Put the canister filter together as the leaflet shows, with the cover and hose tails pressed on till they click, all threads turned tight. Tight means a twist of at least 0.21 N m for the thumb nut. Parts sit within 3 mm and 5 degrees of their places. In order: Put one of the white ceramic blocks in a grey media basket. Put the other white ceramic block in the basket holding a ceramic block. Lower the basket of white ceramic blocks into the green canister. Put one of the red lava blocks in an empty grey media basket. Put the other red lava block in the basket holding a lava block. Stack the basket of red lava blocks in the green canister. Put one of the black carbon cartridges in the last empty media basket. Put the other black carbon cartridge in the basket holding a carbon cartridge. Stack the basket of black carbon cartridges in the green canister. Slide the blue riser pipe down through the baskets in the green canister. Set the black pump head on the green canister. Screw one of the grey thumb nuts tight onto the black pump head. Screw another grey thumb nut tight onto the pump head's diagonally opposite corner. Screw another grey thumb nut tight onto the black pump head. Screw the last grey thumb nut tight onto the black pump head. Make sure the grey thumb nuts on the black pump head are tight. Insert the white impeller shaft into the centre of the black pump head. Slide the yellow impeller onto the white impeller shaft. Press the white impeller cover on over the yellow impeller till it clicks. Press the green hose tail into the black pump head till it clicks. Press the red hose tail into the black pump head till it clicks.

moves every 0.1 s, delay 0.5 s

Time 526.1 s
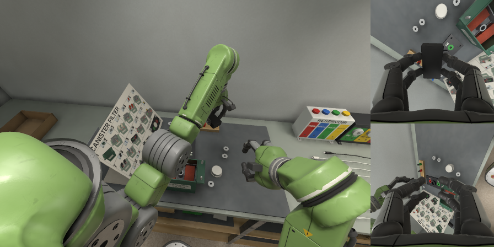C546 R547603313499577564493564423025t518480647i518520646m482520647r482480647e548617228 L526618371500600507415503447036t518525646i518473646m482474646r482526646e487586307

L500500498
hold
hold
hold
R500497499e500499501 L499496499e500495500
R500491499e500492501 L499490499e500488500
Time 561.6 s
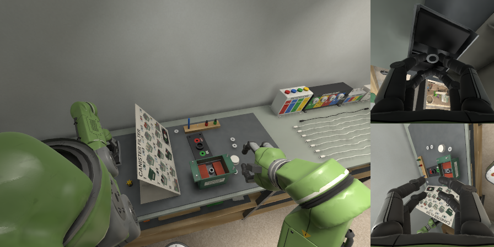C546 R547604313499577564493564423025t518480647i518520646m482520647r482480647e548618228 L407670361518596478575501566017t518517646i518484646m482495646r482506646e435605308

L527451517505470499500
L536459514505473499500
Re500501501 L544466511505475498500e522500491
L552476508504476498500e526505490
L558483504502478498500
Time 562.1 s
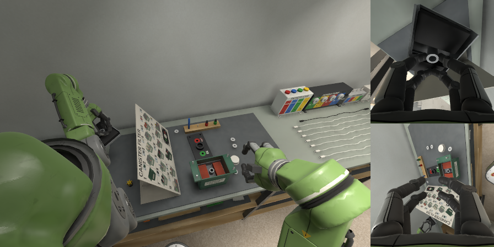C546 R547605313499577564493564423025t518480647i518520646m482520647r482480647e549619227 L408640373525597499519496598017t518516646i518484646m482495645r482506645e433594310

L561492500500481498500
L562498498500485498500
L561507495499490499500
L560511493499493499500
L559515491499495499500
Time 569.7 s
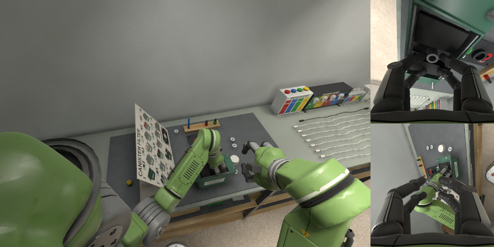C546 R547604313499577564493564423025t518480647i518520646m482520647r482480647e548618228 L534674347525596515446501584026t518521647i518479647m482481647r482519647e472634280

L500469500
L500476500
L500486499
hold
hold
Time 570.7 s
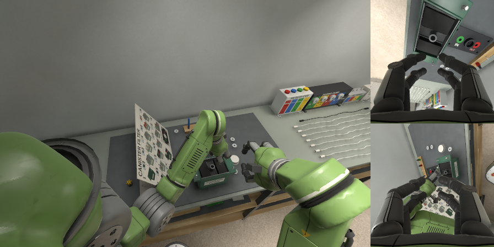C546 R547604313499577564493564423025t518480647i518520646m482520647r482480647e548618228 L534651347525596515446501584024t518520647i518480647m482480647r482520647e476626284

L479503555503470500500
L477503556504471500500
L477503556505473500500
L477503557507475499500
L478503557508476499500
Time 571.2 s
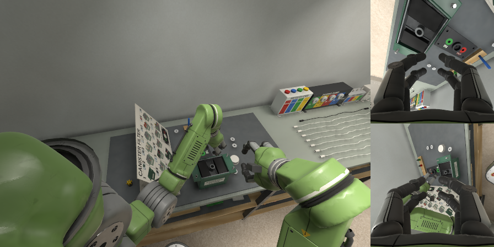C546 R547604313499577564493564423025t518480647i518520646m482520647r482480647e548618228 L529652361519596520426500567024t518520647i518480647m482480647r482520647e477626290

L478503557508478499500
L478503556509480499500
L478503556509481499500
L479503555509483499500
L480502552509486499500
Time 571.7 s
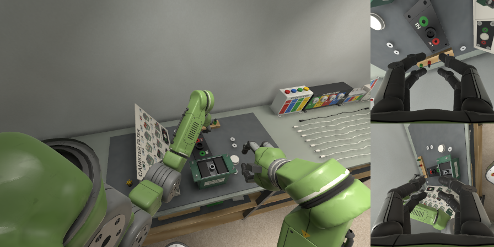C546 R547604313499577564493564423025t518480647i518520646m482520647r482480647e548618228 L517654392506594534403498523024t518520647i518480647m482480647r482520647e481624304

L484502540508490500500
L489500528507493500500
L495499513
L499499502
hold
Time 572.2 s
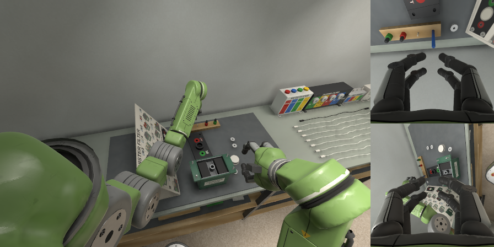C546 R547604313499577564493564423025t518480647i518520646m482520647r482480647e548618228 L505657423493588546401499487024t518520647i518480647m482480647r482520647e482616321

hold
hold
hold
L502508496
L504516492500499501500
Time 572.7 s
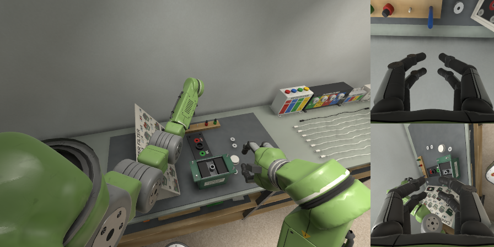C546 R547604313499577564493564423025t518480647i518520646m482520647r482480647e548618227 L501657433489585552402500478024t518520647i518480647m482480647r482520647e482611328

L506521489
L506520489
L503518492
L502514495
L501512498
L500512498
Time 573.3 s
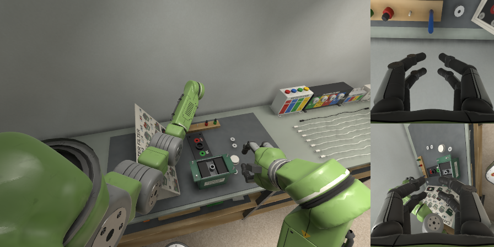C546 R547604313499577564493564423025t518480647i518520646m482520647r482480647e548618227 L502661432488585552402500478024t518520647i518480647m482480647r482520647e483613327

L500511499
L500510499
L500505499
hold
hold
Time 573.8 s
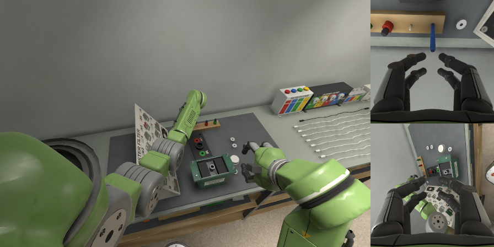C546 R547604313499577564493564423025t518480647i518520646m482520647r482480647e548618228 L504670429488585552403499478024t518520647i518480647m482480647r482520647e483616325

hold
hold
L499499498500499499500
L499499497
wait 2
Lt500497500i500503500m500503500r500497500
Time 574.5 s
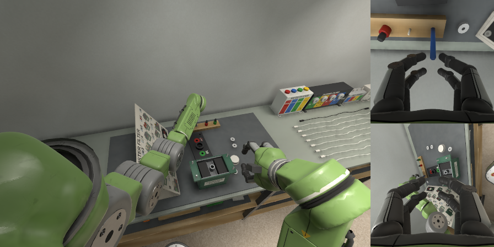C546 R547604313499577564493564423025t518480647i518520646m482520647r482480647e548618228 L504675429488585552403499478024t518520647i518480647m482480647r482520647e483616325

Lt500495500i500505500m500506500r500494500
Lt500495500i500505500
Lt500495500i500505500m500506500r500494500
Lt500495500i500505500m500506500r500494500
Lt500495500i500505500m500506500r500494500
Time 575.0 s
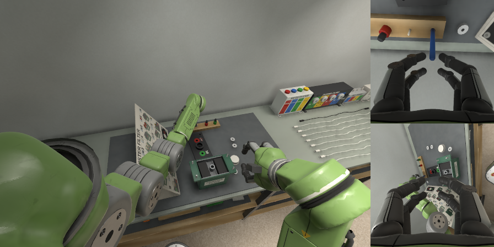C546 R547604313499577564493564423025t518480647i518520646m482520647r482480647e548618228 L504675429488585552403500477024t518520647i518480647m482480647r482520647e483617324

Lt500495500i500505500m500506500r500494500
Lt500500499i500501500m500506500r500494500
Lt500498499i500504499m500503499r500497499
Lt500494497i500509496m500506496r500494496
Lt500492498i500511496m500507496r500493496
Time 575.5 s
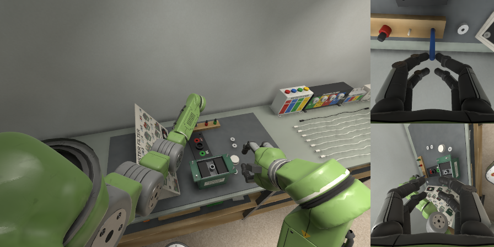C546 R547604313499577564493564423025t518480647i518520646m482520647r482480647e548618228 L504675429488585552403500477010t518512647i518486647m482488647r482512647e483617324

hold
Lt500493497
Li500510496
hold
R502499499500501500500 L500498499
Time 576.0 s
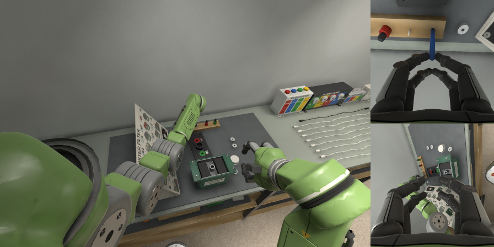C546 R547604313499577564493564423025t518480647i518520646m482520647r482480647e548618228 L504675429488585552403500477007t518511647i518488647m482494646r482506646e483617324

R512499502500504501500 L500491499
R525499505499508502500 L500484499
R540499509499513502500 L500481499
R551499511500515501500 L500479499
R557499513500515500500 L500472499
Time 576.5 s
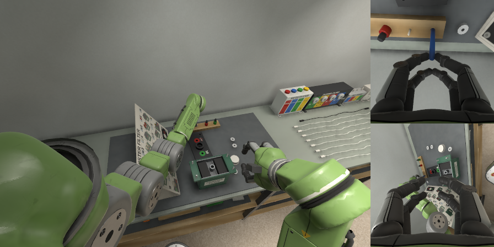C546 R547604313500577564493564423025t518480647i518520646m482520647r482480647e548618228 L504675429488585552403500477007t518510647i518488647m482494646r482506646e483617324

R559498513500514498500 L501467496
R557498512500511496500 L504470489500499499500
R553498511500509495500 L509476480501499497500
R542499509500507495500 L514478467501499496500
R529499506501504496500 L517477456500499496500
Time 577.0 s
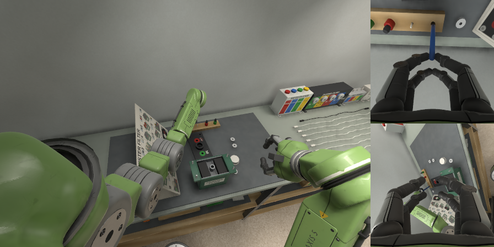C546 R567604318510578562476562426025t518480647i518520646m482520647r482480647e550617233 L504666429488585552403500477007t518510647i518488647m482494646r482506646e483616324

R515499502501502497500 L518476449500498496500
R504498499 L518476446500498497500
L518478444
L518480444499499499500
Re500501501 L518482444e502500472
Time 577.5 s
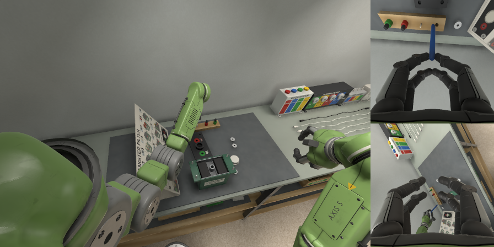C547 R594604324524577558467563430025t518480647i518520646m482520647r482480647e558615242 L508652418492585553403505476007t518510647i518488647m482494646r482506646e483619318

L518484443
L517488442498500502500
L517492441498501503500
L517495442498502504500
L515500445499502505500
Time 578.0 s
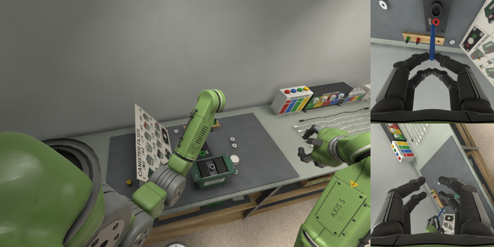C546 R596603325526577559468564431025t518480647i518520646m482520647r482480647e559615244 L518640389494585553404510474007t518510647i518488647m482494646r482506646e484625302

L511503456499502505500
L506504469499501505500
L503503484499501503500
hold
L499500499500500500500
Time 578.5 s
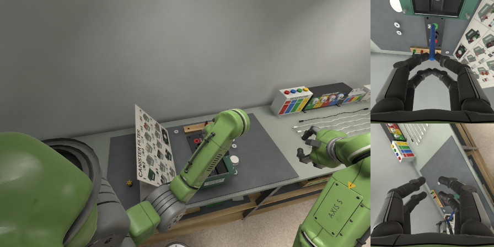C546 R596604325526576559468564431025t518480647i518520646m482520647r482480647e559617244 L527636358492585552403505476007t518510647i518488647m482494646r482506646e484626286

hold
hold
hold
hold
hold
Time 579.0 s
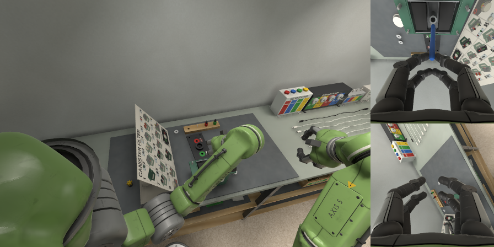C546 R596605325526576559468564431025t518480647i518520646m482520647r482480647e559617245 L530637348489585552402500478007t518510647i518488647m482494646r482506646e482625280

R498499499
hold
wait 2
L499507499500500499500
L498515499
L498517499500500498500
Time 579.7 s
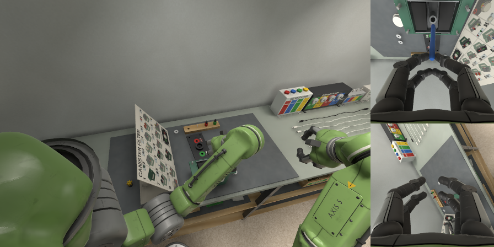C546 R596604325526576559468564431025t518480647i518520646m482520647r482480647e559617244 L530637347489585552402500478007t518510647i518488647m482494646r482506646e482625280

L498515499
L498509499
hold
hold
hold
L499502501
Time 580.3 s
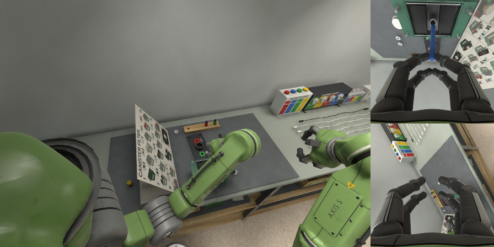C546 R596604325526576559468564431025t518480647i518520646m482520647r482480647e559617244 L530642347490585552402502478007t518510647i518488647m482494646r482506646e481629279

L499505502
L499506501
L499508500
L500511499
L500513499
L499515499
